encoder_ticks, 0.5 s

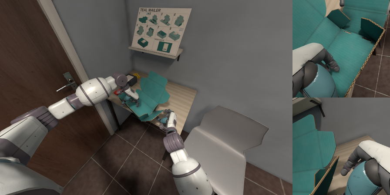R joints 26 15 -34 117 -23 -46 97, 657 48 829, 53 65 -54, 83 -52 19, 32, tips 21 22 153, 21 94 155, 9 54 93. L joints 64 51 -44 98 70 -79 -27, 677 311 821, -16 26 -95, -49 82 31, 67, tips 21 2 153, 21 -117 155, 9 -54 93. Torso joints 462. Base. Head 18 44. Camera 203 25 1425, 69 22 -69, 30 -95 0
2345,2219,1656,3381,1785,1526,3148,32,21,22,153,21,94,155,9,54,93,2781,2633,1550,3164,2849,1146,1746,67,21,2,153,21,-117,155,9,-54,93,462,0,0,2048,2248,2546

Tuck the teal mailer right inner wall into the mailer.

2346,2210,1653,3380,1773,1508,3154,32,21,22,153,21,94,155,9,54,93,2782,2632,1548,3162,2847,1144,1747,68,21,1,153,22,-119,155,9,-54,93,462,0,0,2048,2248,2546
